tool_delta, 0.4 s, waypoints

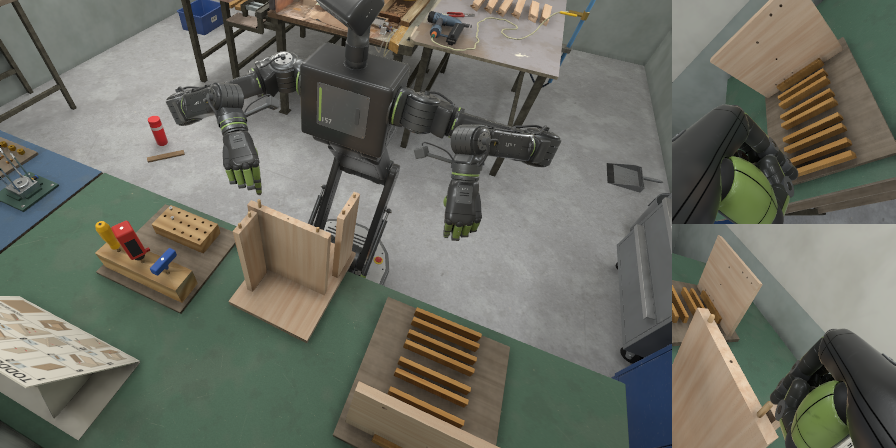R -151 641 626, 18 94 -30, 25 -34 -91, 0, tips 21 44 80, 18 47 124, 6 44 75, -10 40 66, -22 39 60. L 306 688 551, 10 100 -2, 17 0 99, 0, tips 21 -44 81, 18 -47 124, 6 -43 74, -9 -40 66, -22 -39 60. Base. Camera 1778, 4 77 64, 100 -6 0

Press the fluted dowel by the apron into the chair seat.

R500500502500500500500t500500500i500500500m500500500r500500500l500500500 L499500500t500500500i500500500m501500500r500500500l500500500 B500500500
